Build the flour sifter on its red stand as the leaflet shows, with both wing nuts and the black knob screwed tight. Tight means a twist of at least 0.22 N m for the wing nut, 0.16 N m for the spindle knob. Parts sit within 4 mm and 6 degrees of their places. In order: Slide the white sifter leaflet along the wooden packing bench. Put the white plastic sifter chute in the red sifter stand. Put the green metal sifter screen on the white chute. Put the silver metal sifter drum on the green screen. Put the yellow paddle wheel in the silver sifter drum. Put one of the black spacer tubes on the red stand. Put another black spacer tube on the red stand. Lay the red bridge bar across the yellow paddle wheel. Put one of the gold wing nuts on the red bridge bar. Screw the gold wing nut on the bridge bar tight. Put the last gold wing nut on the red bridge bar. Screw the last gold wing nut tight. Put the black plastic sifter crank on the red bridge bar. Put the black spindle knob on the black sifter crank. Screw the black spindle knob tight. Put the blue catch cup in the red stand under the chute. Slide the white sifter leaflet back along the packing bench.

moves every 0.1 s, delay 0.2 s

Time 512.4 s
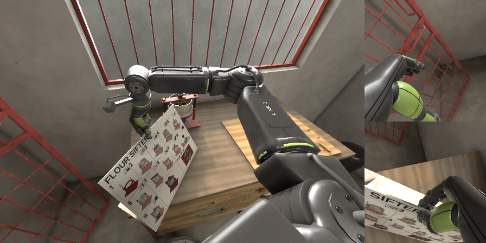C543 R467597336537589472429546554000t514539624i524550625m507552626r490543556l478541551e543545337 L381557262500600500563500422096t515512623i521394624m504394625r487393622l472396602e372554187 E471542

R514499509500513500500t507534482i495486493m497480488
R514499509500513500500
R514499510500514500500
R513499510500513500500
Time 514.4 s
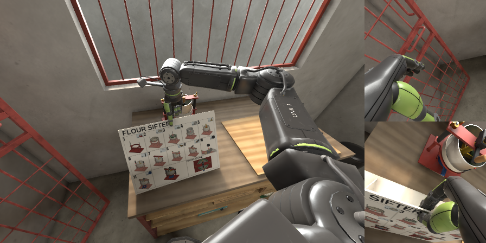C543 R487598355505589454491546588000t514539624i521550625m507552626r490543556l478541551e562546335 L381558262500600500563501422096t515512623i521394624m504394625r487393622l472396602e372554186 E471542

R500498499
hold
hold
hold
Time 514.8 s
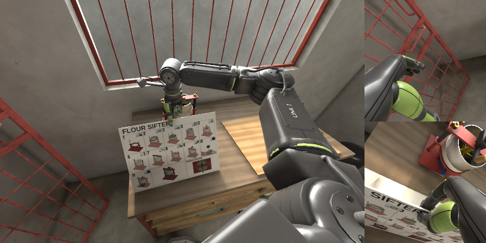C543 R487598355505589454490546588000t515539624i520550625m507552626r490543556l478541551e562546335 L381558262500600500563501422096t515512623i521394624m504394625r487393622l472396602e372554186 E471542

Rt505519492i500491496m499490494
Rt499500500i500499500m500500501
Rt500498500i500502500m500502500
Rt500496500i499504500m500504500
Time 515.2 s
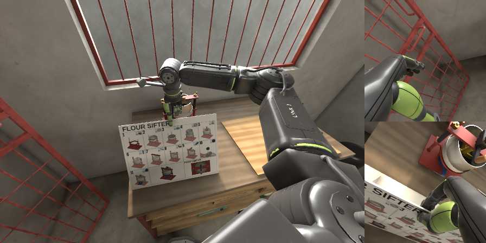C543 R487598355505589454490546588000t515538624i520551625m507552626r490543556l478541551e562546335 L381558262500600500563501422096t515512623i521394624m504394625r487393622l472396602e372554186 E471542

Rt500491500i499514501m500512499r500499502l500499501
Rt500487500i501518500m500517499r500496503l501497503
Rt500491500i502513500m500512499r500499505l501498505
Rt500496500i503505500m499505500r500499504l500499503
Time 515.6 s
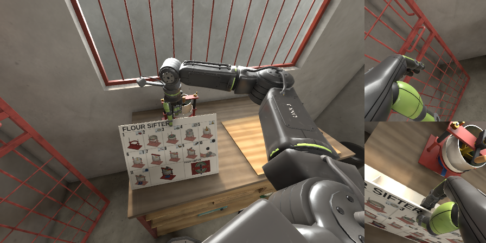C543 R487598355505589454491546588008t515534624i519556625m507557626r490543556l478541551e561546335 L381558262500600500563501422096t515512623i521394624m504394625r487393622l472396602e372554186 E471542

Ri503500500m499500500r499501505l500500502
Rr500499505l500500502
R501497500m500499500
R501494502r500500502l501500502e497495500
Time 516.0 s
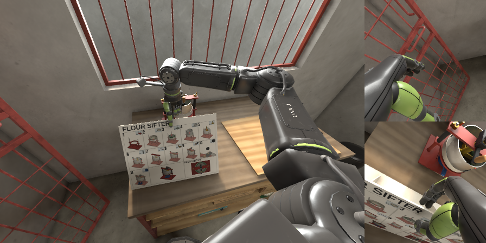C543 R487598355505589454491546588029t515525624i522568626m506569625r490541562l478539556e561546335 L381558262500600500563501422096t515512623i521394624m504394625r487393622l472396602e372554186 E471542

R501490504t500492500i500509500m500508500r500500501l501500502e496493500
R500486506
R500482507
R501478505i500502500l500500501
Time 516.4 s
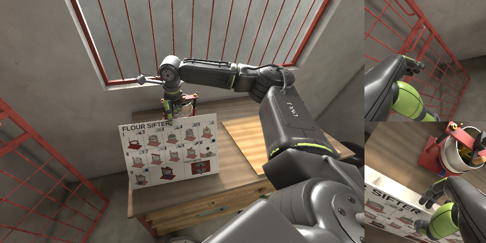C543 R487595357505588454491547588036t515521624i523572626m506573625r490540566l479539558e561544335 L381558262500600500563501422096t515512623i521394624m504394625r487393622l472396602e372554186 E471542

R501474502
R501471500
R501472500
R501477499
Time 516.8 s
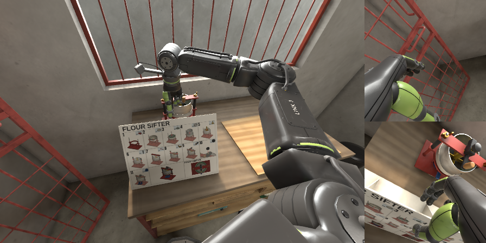C543 R487585359505589454491547588045t515517624i523577626m506577625r490540566l479539559e559540334 L381558262500600500563501422096t515512623i521394624m504394625r487393622l472396602e372554186 E471542

R501486499
hold
hold
hold
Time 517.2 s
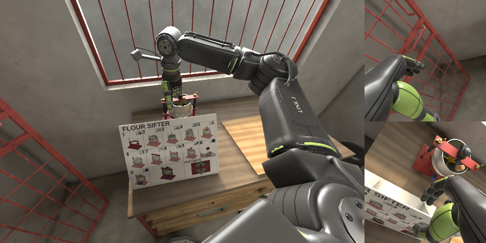C543 R487577359505589454491546588045t515517624i523577626m506577625r490540566l479539559e558537334 L381558262500600500563501422096t515512623i521394624m504394625r487393622l472396602e372554186 E471542

hold
hold
R502500499
hold
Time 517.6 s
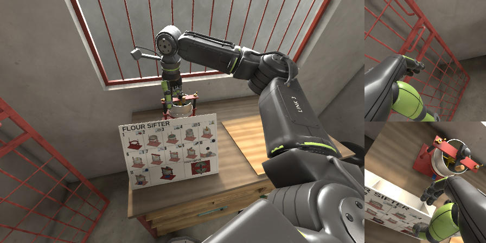C543 R487577359505589454491547588045t515517624i523577626m506577625r490540566l479539559e558537334 L381558262500600500563500422096t515512623i521394624m504394625r487393622l472396602e372554186 E471542

hold
hold
hold
hold
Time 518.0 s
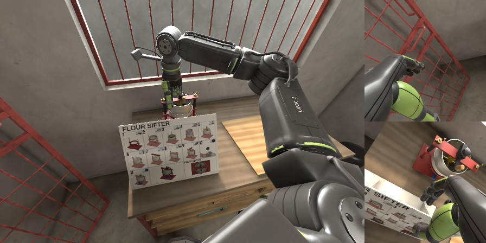C543 R487578359505589454491547588045t515517624i523577626m506577625r490540566l479539559e558537334 L381558262500600500563501422096t515512623i521394624m504394625r487393622l472396602e372554186 E471542

done
